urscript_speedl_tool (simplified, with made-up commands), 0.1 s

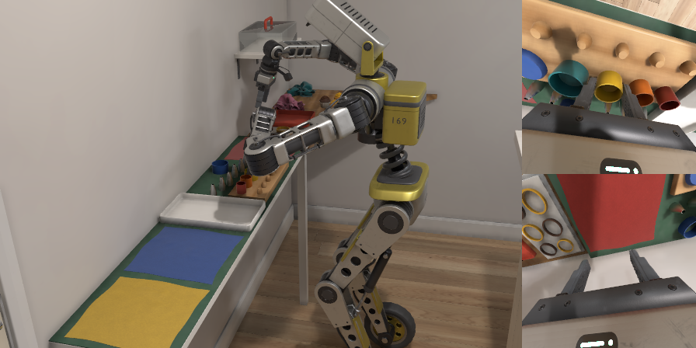R -27 674 2226, -25 96 8, -28 0 -96, 71. L -66 810 1864, -26 96 8, -29 0 -96, 45. Base. Camera 856, -2 40 92, 100 4 0

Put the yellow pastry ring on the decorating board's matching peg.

right: speedl(in_tool([0.000, 0.000, 0.000, 0.00, 0.00, 0.00]), a=5)
right: rq_move(89)
left: speedl(in_tool([-0.007, -0.001, 0.004, 0.00, 0.00, 0.00]), a=5)
left: rq_move(116)
set_base([0.000, 0.000, 0.00])
